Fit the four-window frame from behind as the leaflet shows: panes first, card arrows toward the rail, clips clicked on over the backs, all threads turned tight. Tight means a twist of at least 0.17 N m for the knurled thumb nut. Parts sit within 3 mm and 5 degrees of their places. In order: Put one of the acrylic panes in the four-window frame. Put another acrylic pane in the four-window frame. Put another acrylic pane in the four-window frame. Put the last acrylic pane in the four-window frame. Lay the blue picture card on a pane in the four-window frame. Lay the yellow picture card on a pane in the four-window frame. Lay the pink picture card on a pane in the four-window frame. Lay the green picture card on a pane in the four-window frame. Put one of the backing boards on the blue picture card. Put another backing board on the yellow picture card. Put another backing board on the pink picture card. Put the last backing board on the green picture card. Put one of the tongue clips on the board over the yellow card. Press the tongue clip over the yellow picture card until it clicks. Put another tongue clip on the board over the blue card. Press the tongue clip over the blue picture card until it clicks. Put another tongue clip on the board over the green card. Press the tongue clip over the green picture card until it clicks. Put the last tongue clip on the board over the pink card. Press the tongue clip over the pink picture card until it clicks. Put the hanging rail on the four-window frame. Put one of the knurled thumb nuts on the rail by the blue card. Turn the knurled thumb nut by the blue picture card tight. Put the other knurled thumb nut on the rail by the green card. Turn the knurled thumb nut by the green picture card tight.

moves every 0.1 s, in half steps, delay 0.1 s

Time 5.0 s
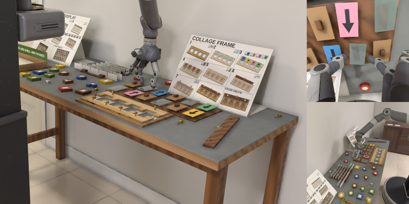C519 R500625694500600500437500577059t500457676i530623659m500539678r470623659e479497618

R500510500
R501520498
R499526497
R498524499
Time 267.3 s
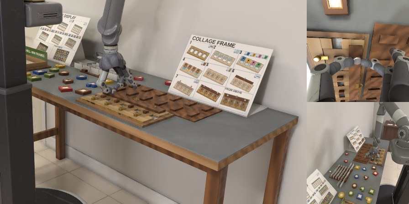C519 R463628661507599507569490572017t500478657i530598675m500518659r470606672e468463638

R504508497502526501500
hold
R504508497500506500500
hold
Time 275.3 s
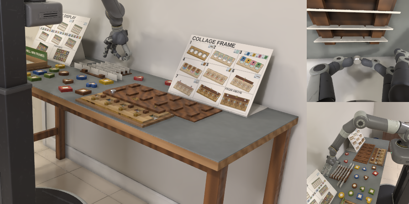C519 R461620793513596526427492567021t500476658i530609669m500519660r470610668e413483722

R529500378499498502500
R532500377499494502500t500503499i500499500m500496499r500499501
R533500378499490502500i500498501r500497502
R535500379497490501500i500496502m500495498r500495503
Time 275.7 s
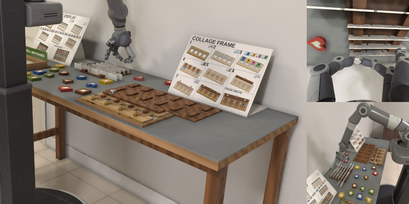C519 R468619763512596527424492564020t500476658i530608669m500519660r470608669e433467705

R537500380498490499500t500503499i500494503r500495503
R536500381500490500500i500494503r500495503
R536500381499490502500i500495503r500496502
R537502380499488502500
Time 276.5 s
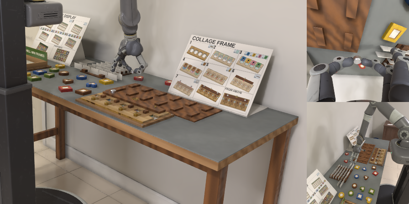C519 R482619713508596528415493552020t500476658i530601674m500519660r470601673e460461666

R536502381500490500500
R534502381500490500500
R534500381500490500500
R536500381500490500500e504506387
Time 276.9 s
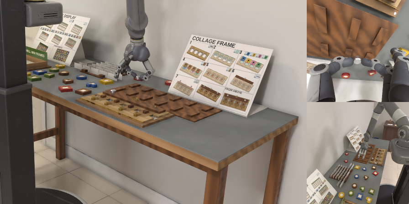C519 R490620686506596528411493544020t500476658i530600674m500519660r470600673e467461640

R537502380500490500500e497508393
R536500381500490500500e490514387
R536500381500490500500e483520379
R534500381500490500500e475526377
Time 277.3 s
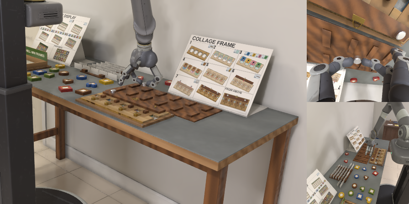C519 R498620656504596529407493536020t500476658i530600674m500519660r470600673e465464608

R537500380498490499500e470530383
R536502381498490499500e468530400
R534504385500490500500e469530416
R532506395500492500500
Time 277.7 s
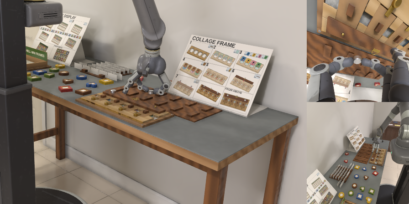C519 R506620630501596528404493528020t500476658i530600674m500519660r470600673e457471585

R520520430500494500500
R511530465
R505524491
R503510499t500502499i500502499m500496498r500502499
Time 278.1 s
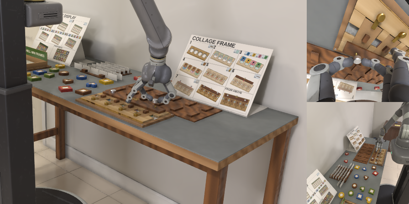C519 R509625619500596529404493526020t500476658i530600674m500519660r470600673e456478578

R500502500i500505497m500497499r500505498
Ri500507496r500507497
Ri500506496r500506497
Ri500505497r500504497
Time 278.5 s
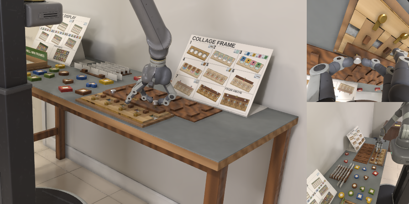C519 R509625619501596529404493526020t500476658i530606671m500519660r470606671e456478579

hold
R501504503498500499500
R501508503496500498500
R501510503
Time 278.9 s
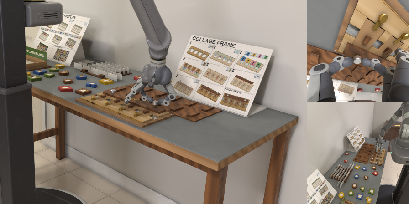C519 R509626620501596528404494526020t500476658i530609668m500519660r470609668e457478579

R500508500
R501508498
R500506500
R499506502
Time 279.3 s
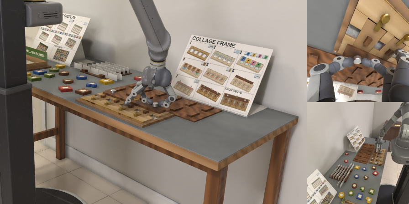C519 R509628620501596527404494526020t500476658i530610668m500520660r470609668e458479580

R500504500497500501500
R500502500489500503500
R499502502481498506500e524480553
R498502504478498507500
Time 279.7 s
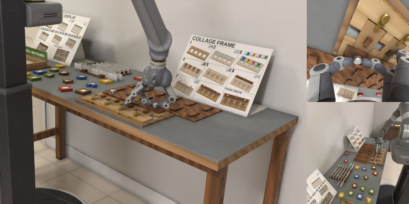C519 R509628620500598522404494526020t500476657i530610668m500520660r470609668e460478583

R499502502478500507500
R499502502478500509500
R498502504478498507500t500502500m500495498
R499502502487498504500i500498502r500498501
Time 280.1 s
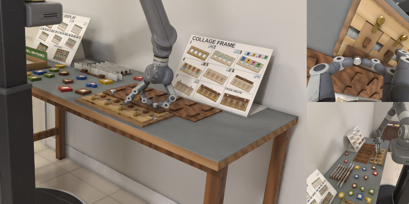C519 R509629619494600505404493526020t500476657i530610668m500519660r470609668e467474601

R499502502495500502500i500495503m500494498r500496503
Rt500503499r500495503
Ri500496502r500495503
R499502502499500502500i500496502r500495503
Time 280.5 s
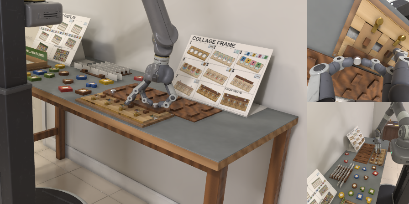C519 R509628619493600502404493526020t500476657i530605671m500519660r470605671e468473603

R500500500501500507500i500496502
R500500500503504513500
R502500501504528509500
R499500502503556504500
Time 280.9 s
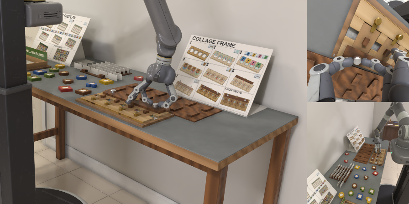C519 R509628620487599505407486535020t500476657i530601673m500519661r470601673e468476602

R499502502500584500500
R499502502500600500500
R500500500500606500500
R500500500500608500500
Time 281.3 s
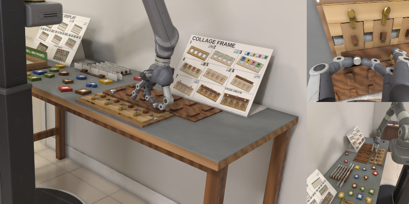C519 R509628620492599511444486582020t500476657i530601673m500519661r470601673e467474602

R500502500500608500500
R502502501500608500500
R500500500500608500500
R500500500500608500500
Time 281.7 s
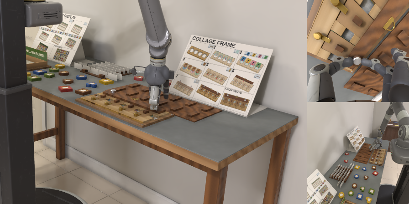C519 R510628620504599513534487593020t500476657i530601673m500519661r470601673e467469608

R500502500501608498500
R500502500501608498500
R500502500500608500500
R500502500499608502500
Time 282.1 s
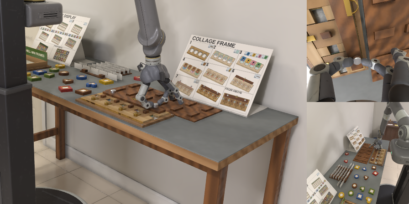C519 R510628620513599505592486537020t500476657i530601673m500519661r470601673e469467619

R500500500500608500500
R498500499500606500500
R498502499500604500500
R500502500498604499500t500502500i500499501m500494496r500499500
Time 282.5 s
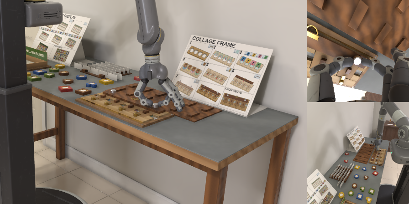C519 R510628619512599495589486457020t500476657i530601673m500519661r470601673e470467638

R500502500498602499500
R500502500500598500500
R500502500499596502500
R499502502499598502500
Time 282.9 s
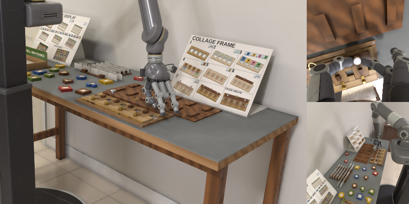C519 R510628619505599488534487407020t500476658i530600674m500518659r470600674e469476665

R497502501497598501500e483572595
R499502502498598499500
R499502502500598500500
R498504499500602500500
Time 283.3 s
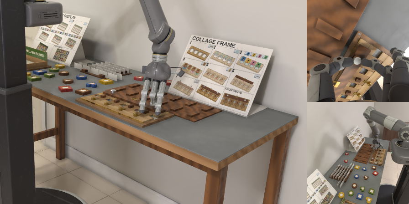C519 R509628619495599488460487409019t500476658i530600674m500518659r470600673e466490680

R500504500499606502500
R499502502499608502500
R497502501500608500500
R499504502500608500500
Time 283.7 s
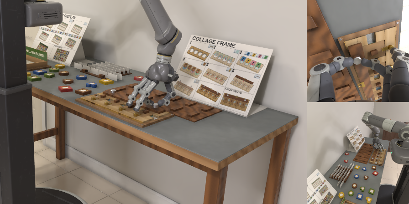C519 R509628619488599494410486458019t500476658i530600674m500518659r470600673e466498682

R500504500502602501500e508536493
R500502500502584501500
R500504500500560500500t500503499m500495499
R500504500500530500500
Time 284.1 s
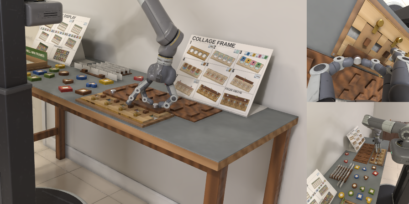C519 R509628620487599504405486527019t500476658i530600674m500519659r470600673e467505682

hold
hold
Rt500502499m500497499
R497502501500492500500t500501500m500499500
R498500499501470498500t500499500m500501500
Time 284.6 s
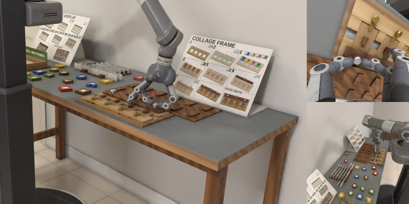C519 R509628620487599505407486534019t500477658i530600674m500519659r470600673e467505682

R498498499499444497500t500497500m500503500
R498498499499418497500t500496500m500503500
R500500500500400500500
R501500498500394500500i500502499m500502500r500502499
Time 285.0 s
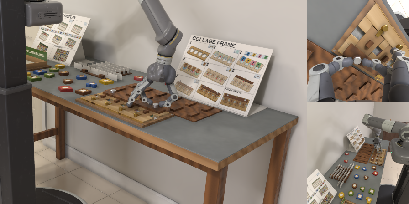C519 R509628619488599500401488495024t500474658i530600674m500521659r470600673e467502682

R500500500500394500500t500500499i500513492r500512493
R497498501500396500500t500501500i500516490m500502501r500518489
R499498502500398500500i500516489r500518488
R498500499500398500500i500512491
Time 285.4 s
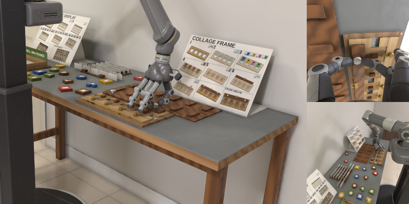C519 R509628619492599491436488424027t500473658i530611668m500523659r470610668e466494681

R500500500500398500500i500508493r500507494e509436448
R500498500500398500500i500505495r500505496
R501498498500398500500
R500500500500398500500i500502498
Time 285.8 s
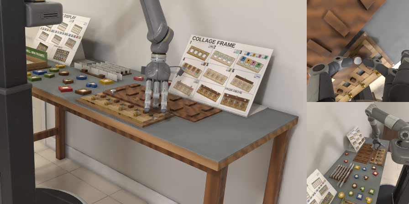C519 R509628619502599488519488402027t500474658i530623658m500524660r470624657e468478667

R500500500500400500500
R500498500500398500500
R500498500502394501500
R500500500502394501500
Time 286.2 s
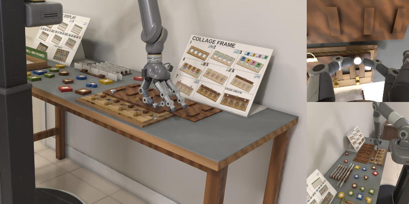C519 R510628619510599492583487445027t500474658i530624657m500524660r470625657e470468644

R500500500502394501500
R500500500502394501500
R500500500503394499500
R500500500502394501500
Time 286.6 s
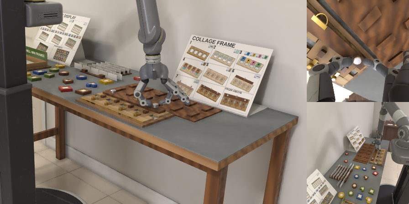C519 R510628620512599502596488524027t500474658i530624657m500524660r470625657e469466623

R498500499502394501500
R497500501502394501500
R498500499500394500500
R498502499500394500500
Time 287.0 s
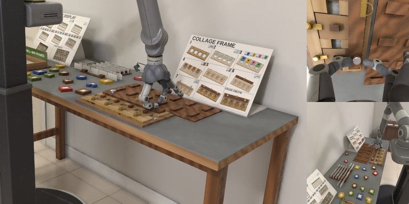C519 R510628620507599510556488582027t500474658i530624657m500524660r470625657e468468613

R500502500502394501500
R500500500502394501500
R501500498500394500500e502516483
R498500499500394500500
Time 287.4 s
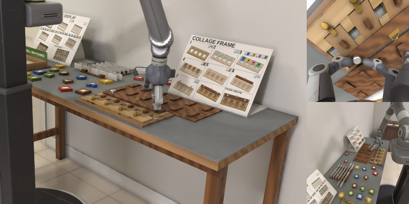C519 R509628620496599512468487594027t500474658i530624657m500524660r470625657e467472603

R499500502500394500500
R500500500500394500500
R500500500498394499500
R500500500498406499500
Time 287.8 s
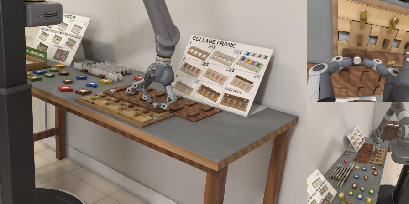C519 R509628620489599507414488549027t500474658i530624657m500524660r470625657e468475601

R499500502500424500500e500512487
R500500500500450500500
hold
R499500502500498500500
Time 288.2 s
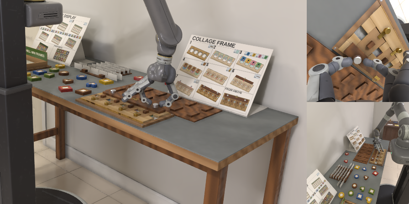C519 R509628619488599499401488491027t500474658i530624657m500524660r470625657e468476600

hold
Rt500501500m500499500
Rt500505500m500495500
hold
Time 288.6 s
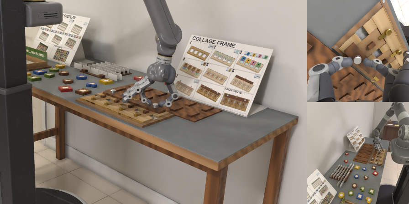C519 R509628619488599499401488491026t500474658i530624657m500523660r470625657e468476600

Rt500504500m500495500
Rt500499500m500499500
Rt500500499i500498502m500497498r500498501
Rt500501498i500495504m500496498r500495505
R500500500500516500500t500503498i500493505m500496498r500493506
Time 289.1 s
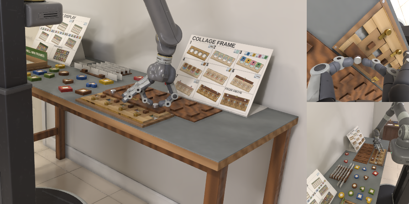C519 R509628619488599499401488492021t500476658i530624657m500520660r470624658e468476600

R499500502500544500500t500503499i500493506r500492506
R499500502500572500500i500495504r500492506
R499500502500594500500i500495504r500493505
R500502500500604500500i500493505r500492505
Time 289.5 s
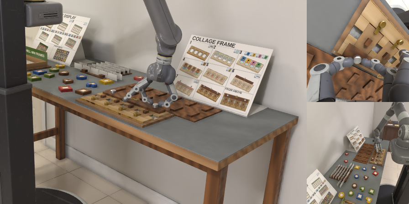C519 R509628620488599503403488523019t500477657i530616663m500519659r470615665e467476600

R498502499500606500500i500493505
R497500501500606500500i500493504m500498500r500495503
R497502501502608501500
R497502501502608501500
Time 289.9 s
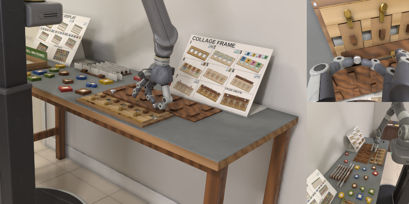C519 R509628620495599511460488591019t500477658i530607669m500518659r470607670e467472602

R497502501500606500500i500499501
R499502502500606500500
R499502502500606500500
R499502502500606500500
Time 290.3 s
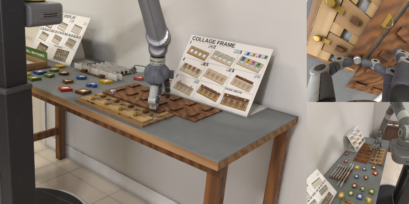C519 R510628620504599512530488595019t500477658i530606670m500518659r470606671e467469607

R499502502500608500500
R498502504500608500500
R499502502499606502500
R499502502499606502500
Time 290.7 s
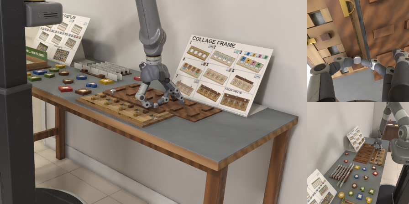C519 R510628619511599506590487541019t500477658i530606671m500519659r470606671e468467618

R499502502498608499500
R499502502498606499500
R499502502499606502500
R499502502499608502500
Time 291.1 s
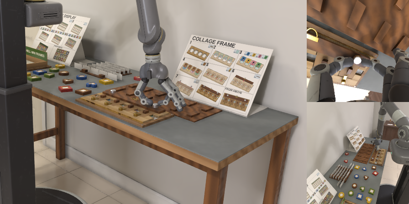C519 R510628619512599496592488462019t500477658i530606671m500519659r470606671e470467636

R499502502497606501500
R499502502498606499500
R501502503498606499500
R500502500499606502500
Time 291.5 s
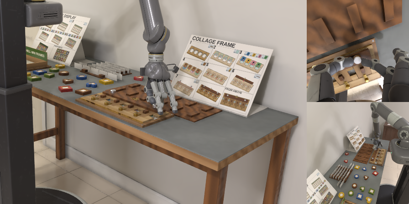C519 R509628619504599489533488406019t500477658i530606671m500519659r470606671e469475661

R500502500499606502500
R500502500500606500500
R500502500500606500500
R500502500500608500500
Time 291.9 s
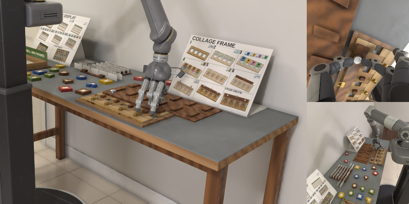C519 R509628619494599490445488417019t500477658i530606671m500519659r470606671e467490678

R500504500499608502500
R499504502499606502500
R499502502500606500500
R499502502500596500500
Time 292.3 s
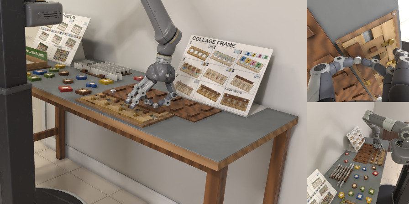C519 R509628619488599497404488475019t500477657i530606671m500519660r470606671e468497680

R499504502502578501500
R498502499502548501500
R497502501500520500500
hold
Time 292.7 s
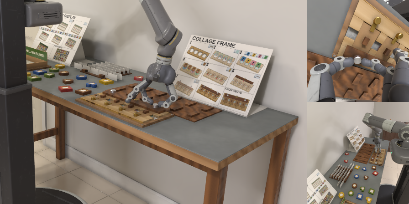C519 R509628620489599504407488534019t500477657i530606671m500519660r470606671e468501680

R499502502
Rm500497499
Rt500501500m500498500
R499502502500496500500t500499500m500501500
R499502502500480500500t500498500m500502500
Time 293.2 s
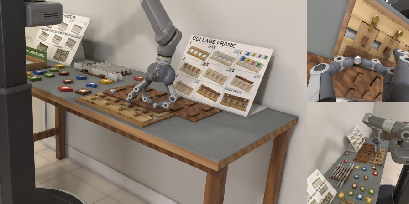C519 R509628620489599504407488534019t500477657i530606671m500519659r470606671e468501680

R499502502500456500500t500497500m500503500
R498502499500430500500t500496500m500504500
R498500499500406500500
R500498500500396500500t500499500i500505497r500505497
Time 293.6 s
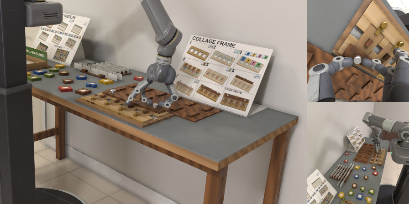C519 R509628620488599500401488503025t500474658i530606671m500522659r470606671e468499680

R500498500500394500500i500512492r500512492
R500500500499392502500i500514490r500514490
R500500500500392500500i500512491r500512491e497462489
R500500500500394500500i500508494r500508494
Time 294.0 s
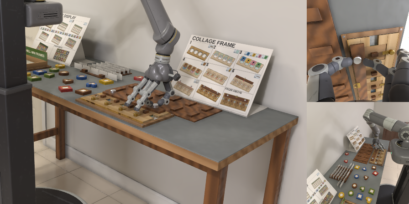C519 R509628619492599491438488422027t500473657i530618663m500524659r470618663e467489677

R500498500500398500500i500505496m500501500r500505496
R500498500500398500500
R500500500500398500500
R500500500500400500500i500502498
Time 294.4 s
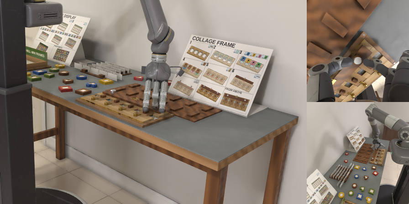C519 R509628619500599488503488401028t500473658i530623658m500524660r470624657e468481671

R500500500500400500500
R500500500502398501500
R500498500502396501500
R500498500500394500500
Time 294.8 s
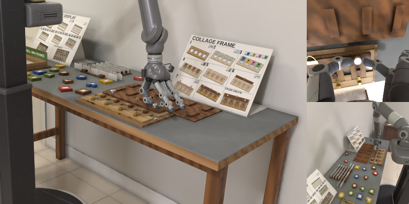C519 R510628619509599492579488440028t500473658i530622659m500525660r470625657e470469644

R499500502502394501500
R500500500502394501500
R501498498503394499500
R500500500502394501500
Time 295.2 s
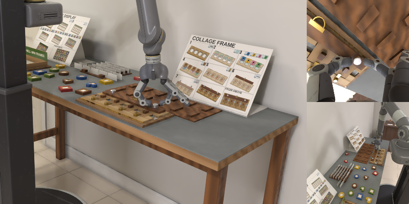C519 R510628620512599500599488508028t500473658i530622659m500525660r470625657e470467628

R498500499502394501500
R497500501502394501500
R498500499500394500500
R500500500500394500500
